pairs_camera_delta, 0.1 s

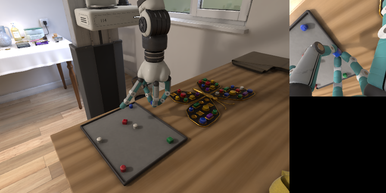R 31 15 602, 2 86 51, 66 38 -65, 16, tips 0 -16 147, 108 -35 133, 9 12 147, -10 13 147, -107 -35 134. Camera 385, -2 -86 -52

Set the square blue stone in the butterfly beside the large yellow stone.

position x=+51 y=-7 z=+8 rotation rx=+0.2 ry=+1.0 rz=+0.3 grip=-15 thumb thumb_x=+0 thumb_y=+2 thumb_z=-1 index index_x=+0 index_y=+0 index_z=+0 middle middle_x=-2 middle_y=-2 middle_z=-1 ring ring_x=+2 ring_y=-2 ring_z=-1 little little_x=-4 little_y=-1 little_z=-4
